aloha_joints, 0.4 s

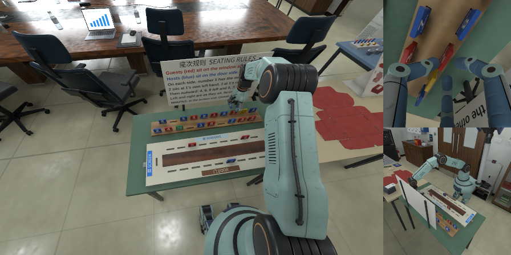R joints 10 52 65 1 56 -15, 607 -111 59, -2 0 -100, 100 9 -2, 27, tips 0 -22 146, 18 11 146, -19 11 146. Torso joints 278. Base. Camera 43 205 719, 55 -4 -83, -7 -100 0
[0.171, 0.916, 1.141, 0.018, 0.969, -0.268, 0.19, 0.000, -0.022, 0.146, 0.018, 0.011, 0.146, -0.019, 0.011, 0.146, 0.278, 0.000, 0.000, 0.000]

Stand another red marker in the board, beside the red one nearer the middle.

[0.170, 0.956, 1.137, 0.019, 0.933, -0.268, 0.12, 0.000, -0.018, 0.146, 0.014, 0.008, 0.147, -0.015, 0.009, 0.146, 0.278, 0.000, 0.000, 0.000]
